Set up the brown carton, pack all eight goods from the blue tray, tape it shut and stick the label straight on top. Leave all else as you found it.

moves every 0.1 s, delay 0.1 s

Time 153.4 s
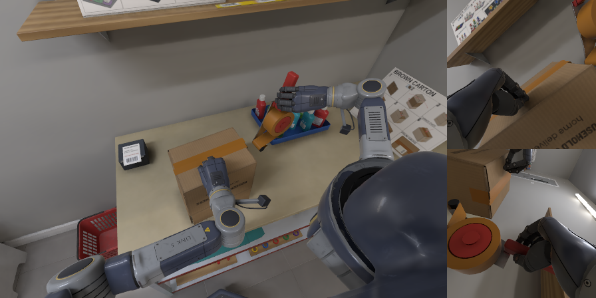C550 R550608394451545575414489451016t514530624i522562625m504561624r488559621l473564608e586607300 L493638347484576563519565426000t511451621i521450626m503446627r488453622l472451609e434616263 E471550

R498500491492506512500t500535484i498483493
R489501488493505513500
R480503487494502512500
R483503490494500513500e490510493
R492502495493499514500e494505498
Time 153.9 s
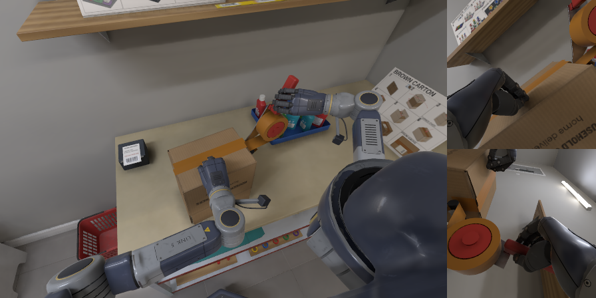C550 R545609390448544573415468459016t514530624i522561625m504561624r488560621l473564608e581614295 L493638347484576563519565426000t511451621i521450626m503446627r488453622l472451609e433616263 E471550

R497500497496499509500t503536484i498485494e497502500
R495495496500500502500t506537484i498487495r501489495l499499500
R487481492503500494500
R479470488505500489500
R473466485508500485500t508537484r501489495
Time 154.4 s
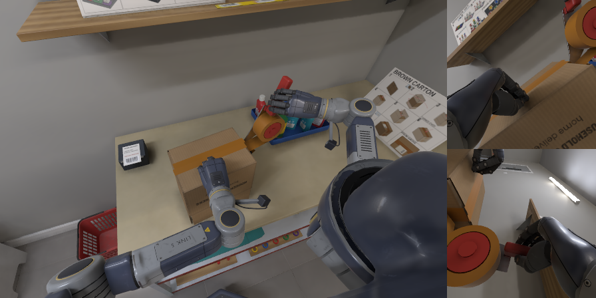C550 R541607388445542572418460460016t510529624i521559625m504561624r488563622l472565609e580616293 L493638347484576563519565426000t511451621i521450626m503446627r488453622l472451609e433616263 E471550

R471470483509500484500
R471475483509500484500t509537484l499498500e509492503
R471480483508499485500
R469484483508499485500
R468486483509500484500t509537483r501490496l499497500
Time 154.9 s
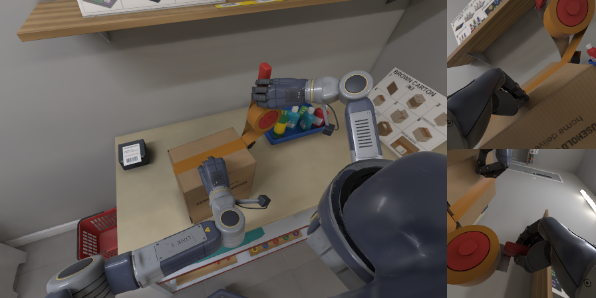C550 R526593380459546579410495456016t511529624i521559625m504561624r488562621l472565609e584612294 L493638347484576563519565426000t511451621i521450626m503446627r488453622l472451609e434616263 E471550

R466490481509500483500
R465494481509500483500e505486516
R466498482508499485500t509537483i499486494r500491496l500497500e503486517
R468502482507499487500e498488518
R469504483505500490500e494492518
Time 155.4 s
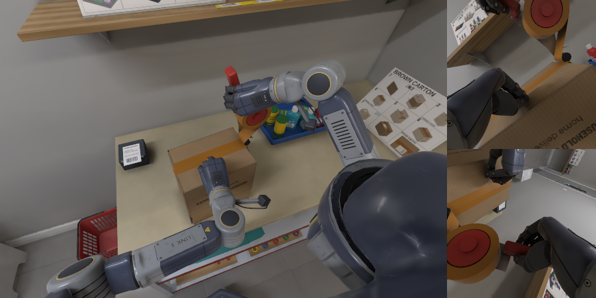C550 R509589372474543587415532459016t513530624i521560625m504561624r488562621l472563609e586605303 L493638347484576563519565426000t511451621i521450626m503446627r488453622l472451609e434616263 E471550

R470504484503500494500e491494518
R471503484502500497500t510537483i499485494m500490495l500497500
R471502484501500499500
R468502483500499500500
R468502483l501496499
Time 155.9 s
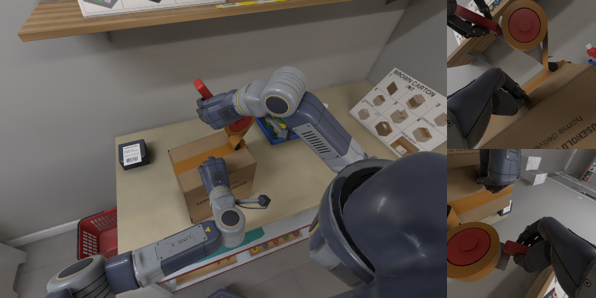C550 R495590364480540589419545462016t513530624i521560625m504561624r488562621l471563610e581601313 L493638347484576563519565426000t511451621i521450626m503446627r488453622l472451609e434616263 E471550

R479501489
hold
hold
Rt511537483l502496499
R498501498
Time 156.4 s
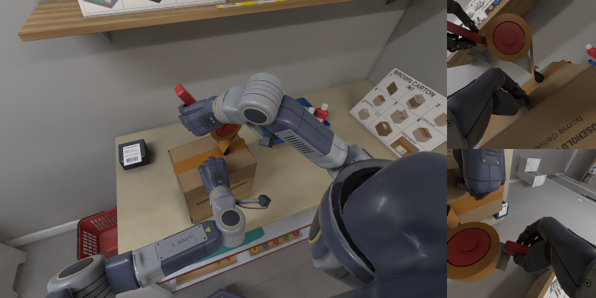C550 R484590359479540589420546461016t513530624i521560625m504561624r488562621l471562610e575599319 L493638347484576563519565426000t511451621i521450626m503446627r488453622l472451609e434616263 E471550

R484502491500500500500
R469502484
R461502480500500500500
R460502479501500499500t512537483i499486495l501497499
R462502479501500499500
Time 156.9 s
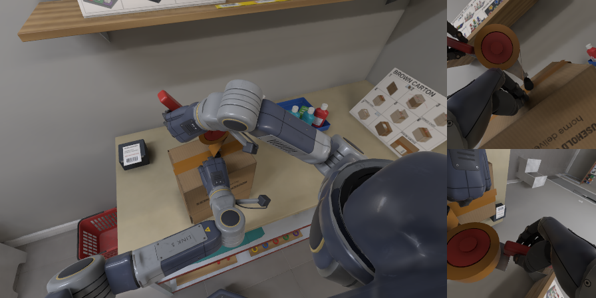C550 R474591353480540590421548462016t513530624i521560625m504561624r488562621l472562610e565597327 L493638347484576563519565426000t511451621i521450626m503446627r488453622l472451609e434616263 E471550

R463502480500500500500
R464502481500500500500
R466503482501500500500t513538482l501498500
R468503483501500500500e465491506
R469503484500500499500
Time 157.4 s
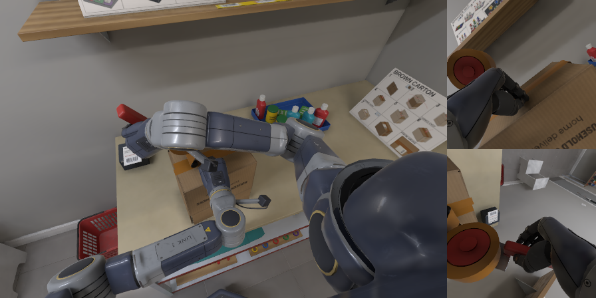C550 R454592343482538591423552463016t514530624i521560625m504561624r488562621l472563609e542591335 L493638347484576563519565426000t511451621i521450626m503446627r488453622l472451609e434616263 E471550

R471504485500499498500
R474504487501499498500
R484503492
hold
hold
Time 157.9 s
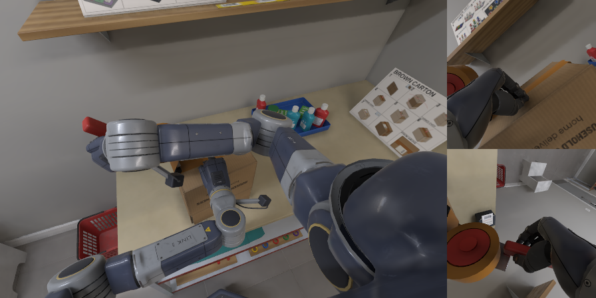C550 R440593336484537592426557464016t514530624i521560625m504561624r488562621l472563610e525586336 L494638347484576563519565426000t512451621i521450626m503446627r488453622l472451609e435616263 E471550

Rt514538482l501496499
R499501500500500501500
R491505496501500498500
R482509492502500495500
R481510491504500493500
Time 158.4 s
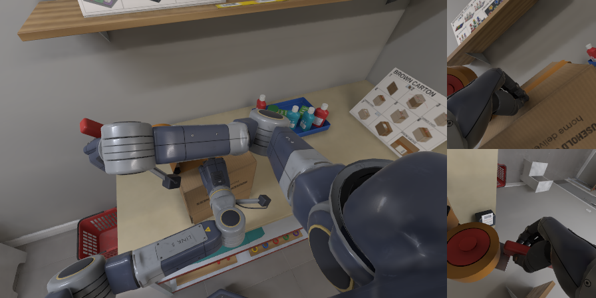C550 R439593335485536592427559465016t515530624i521560625m504561624r488562621l472563610e522585336 L493638347484576563519565426000t511451621i521450626m503446627r488453622l472451609e434616263 E471550

R484511492504500492500
R487508493505500491500t498529486i500473490r500502502
R489507493505500490500t483518493i501467487m500498499
R489507494506500489500t481518493i499469488r499502502
R489508493506500488500t481523490i497472489m500498499
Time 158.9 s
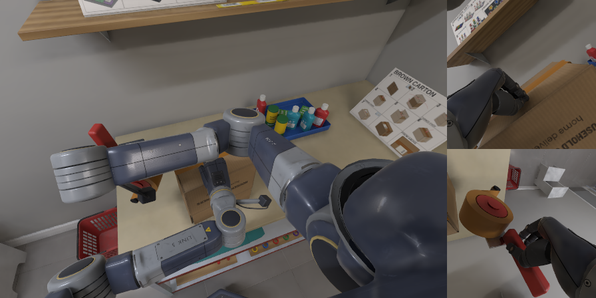C550 R430599331491530595438573471006t536539621i523567627m504554620r488557620l473559609e509581332 L494638347484576563519565426000t511451621i521450626m503446627r488453622l472451609e435616263 E471550

R489508493506500487500t482528487i495478492r500499500
R488509493507500487500t485533484i492482493m500497499r500498500
R486511492507500486500t489532484i495479492
R487511492507500485500t488529486i498475490m501495498
R492506494505500490500t487528487i498474490m501494497r500498500
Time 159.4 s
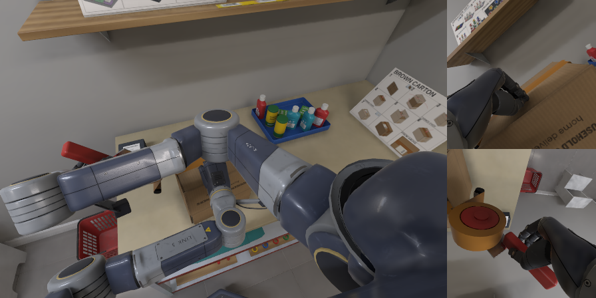C550 R424604328497520598457588481011t528536623i522567626m503558622r488555620l473559609e495577325 L494638347484576563519565426000t512451621i521450626m503446627r488453622l472451609e435616263 E471550

Rt485527488i499473490m501493497
hold
Rt484527487i499473489r500502501
R501499499500500498500t484530485i496476491m501493496
hold
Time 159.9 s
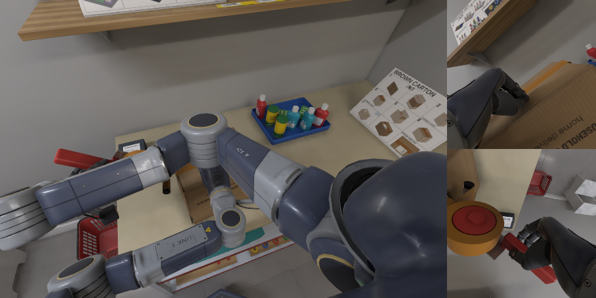C550 R422606327499516599464592485013t525534624i523565626m504559623r488555621l473559609e491577322 L494638347484576563519565426000t512451621i521450626m503446627r488453622l472451609e435616263 E471550

R500500499500497496500t485530485i500475490
R499501499501492491500
R497503498501489487500
R496504498501488486500
R496504497500488486500e498493500
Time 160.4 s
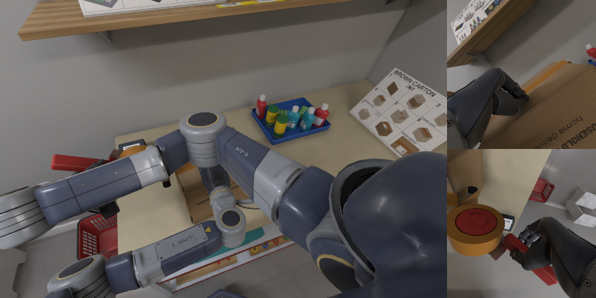C550 R420607326490516598477596482014t523534624i521565626m504560623r488556621l473559609e491576322 L494638347484576563519565426000t512451621i521450626m503446627r488453622l472451609e435616263 E471550

R497504498500489486500e498493500
R499506499501492490500e499496500
R501510500501496495500
R505509501501499497500
R508503502502500496500
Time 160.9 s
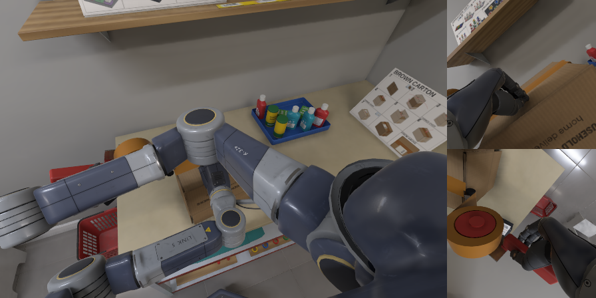C550 R418611326477519595498598480014t523534624i521565626m504560622r488556621l473559609e490574322 L494638347484576563519565426000t512451621i521450626m503446627r488453622l472451609e435616263 E471550

R509495503503500494500
R510489504505500491500
R509494504505500491500t486531484m501492497
R505508502t485532484i500476491m501494498
R503519500
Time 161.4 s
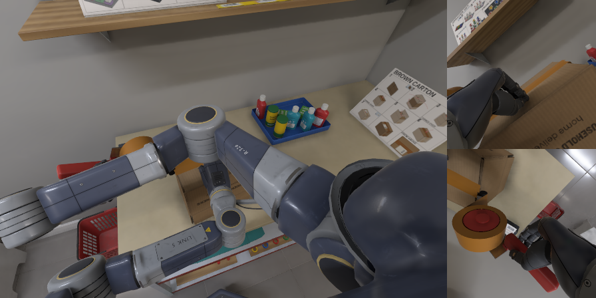C550 R422610328478517596508598484013t525534624i520565626m504558622r488556621l473559609e491573323 L494638347484576563519565426000t512451621i521450626m503446627r488453622l472451609e435616263 E471550

R503523501
R503519501
R504511501
R504505501
hold
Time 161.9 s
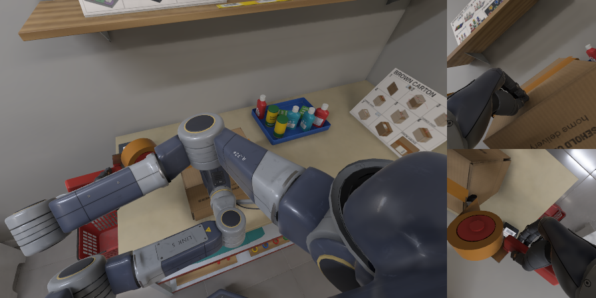C550 R422618328478517596509598485015t521533624i522565626m505560623r488556621l473559609e491577322 L494638347484576563519565426000t512451621i521450626m503446627r488453622l472451609e435616263 E471550

R503501501
hold
hold
R495500494
R488500486
R487500478
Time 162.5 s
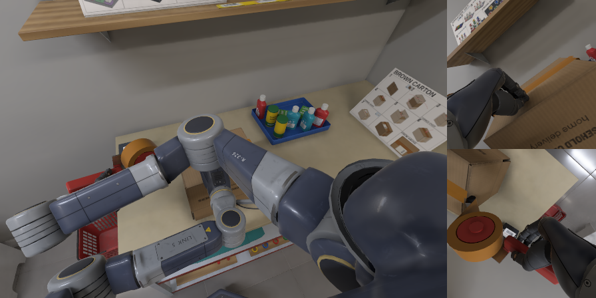C550 R421620327479517596509598485015t520533624i522565626m505561623r488557621l473559609e490578320 L494638347484576563519565426000t512451621i521450626m503446627r488453622l472451609e435616263 E471550

R492501476t490533483i498477491r501496498
R497501484
hold
Ri497478492r500494498
hold
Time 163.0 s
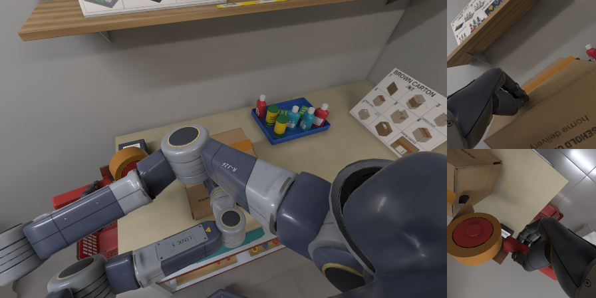C550 R417620319479517596509598485016t518532624i523564626m505561623r488558622l473559609e484578314 L494638347484576563519565426000t512451621i521450626m503446627r488453622l472451609e435616263 E471550

R501499499
Ri499476491r501497499
hold
R502499499
hold
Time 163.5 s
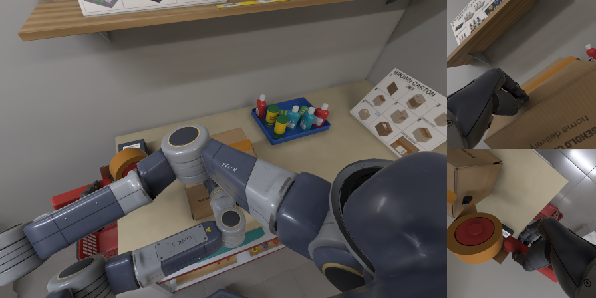C550 R417620319479517596509598485016t518532624i521565626m505561623r488557622l473559609e484578314 L494638347484576563519565426000t512451621i521450626m503446627r488453622l472451609e435616263 E471550

hold
hold
R502494508501506504500
R503489516501512508500
R504486520501514509500
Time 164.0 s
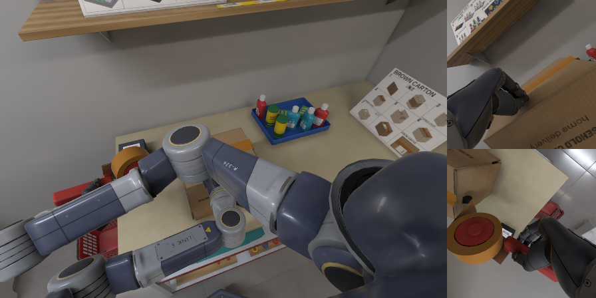C550 R418620320482516597506599485016t518532624i521565626m505561623r488557622l473559609e484578315 L494638347484576563519565426000t512451621i521450626m503446627r488453622l472451609e435616263 E471550

R504486519501513509500
R504486519500513509500
R504486519500513509500e505492507
R504486519501513509500
R505487518501512508500
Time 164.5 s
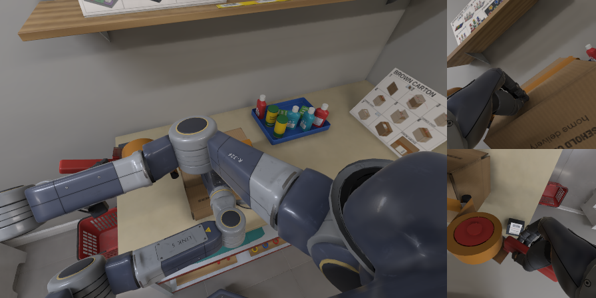C550 R420613331504516599483598485015t518532624i522565626m505561623r488557622l473559609e487576318 L494638347484576563519565426000t512451621i521450626m503446627r488453622l472451609e435616263 E471550

R508492512501508503500
R510496506502503497500
R509496502504500490500
R507496501505500486500
R504504500503500490500i499475490m500492497r500501500
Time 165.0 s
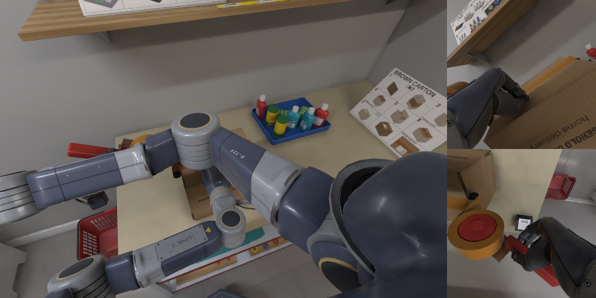C550 R425608337516512598482598491016t520532624i521565626m505560623r488555621l473559609e488574320 L494638347484576563519565426000t512451621i521450626m503446627r488453622l472451609e435616263 E471550

R503512500i500476490r500501500
R503516500501500497500
R503518500r500498499
R503519501t488535482i498476491m500493498
R504517501
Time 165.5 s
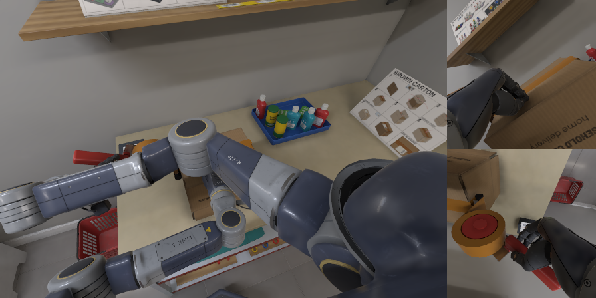C550 R425616337516510598486599492016t520532624i522566626m504560623r488555620l473559609e487577318 L494638347484576563519565426000t512451621i521450626m503446627r488453622l472451609e435616263 E471550

R504511501
Ri500474490
hold
Rt489534483i499475491
R503499500501501499500i498476491
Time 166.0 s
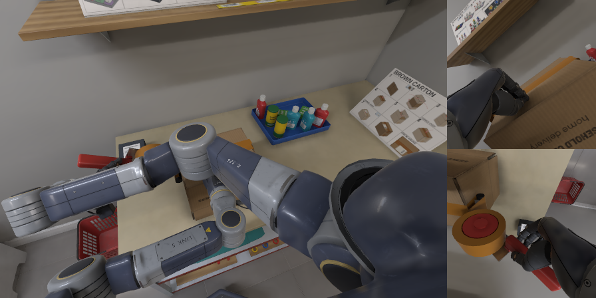C550 R425619337516510598486599492016t520532624i523566626m504560623r488554620l473559609e487579317 L494638347484576563519565426000t512451621i521450626m503446627r488453622l472451609e435616263 E471550

R504496500499501504500
R505493500496500510500i499473490
R505491501495500513500e518498517
R503490500495500514500
R500484499495500515500
